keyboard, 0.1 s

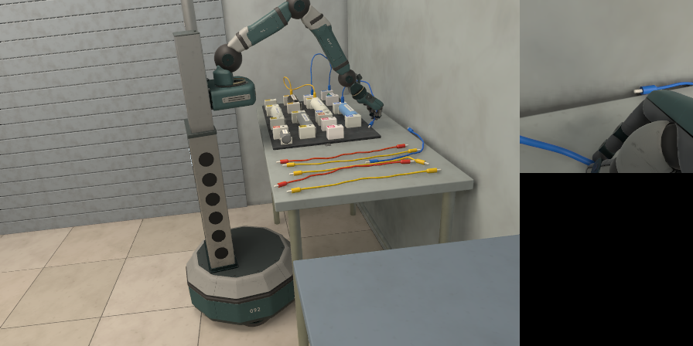R 464 529 1772, 15 86 48, 78 20 -60, 0, tips 15 38 126, 16 54 126, 6 44 67. Base. Camera 1371, -4 39 92, 100 10 0

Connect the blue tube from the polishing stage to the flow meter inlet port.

> middle 0 0 -1
